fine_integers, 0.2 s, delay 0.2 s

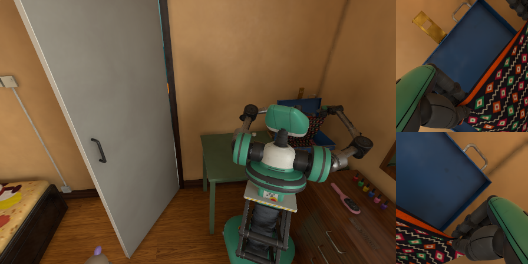R 755 -309 294, 40 -4 -91, 90 23 38, 0, tips 15 39 125, 22 51 126, 4 49 126, -12 47 122, -28 49 109. L 651 -107 299, 40 6 -92, -92 10 -39, 0, tips 14 -42 124, 24 -48 125, 4 -50 126, -13 -47 122, -28 -49 109. Base. Camera -916 87 1080, 78 32 -54, 36 -93 -3
75466,-30858,29378,17344,21648,3174,0,1489,3904,12536,2173,5137,12600,392,4875,12641,-1242,4661,12188,-2764,4878,10950,65132,-10684,29882,-18732,20561,-3238,0,1369,-4224,12429,2439,-4845,12512,437,-4993,12625,-1256,-4704,12181,-2751,-4883,10927,0,0,0

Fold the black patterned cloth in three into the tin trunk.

70543,-33392,23735,15996,23617,2691,0,1796,6606,11385,1965,3702,12018,478,4013,12185,-1242,4656,12189,-2767,4928,10947,60291,-13154,24383,-19341,20850,-2295,0,1776,-6500,11387,1929,-3529,11896,489,-4044,12134,-1256,-4701,12182,-2749,-4966,10920,1,-7,-2
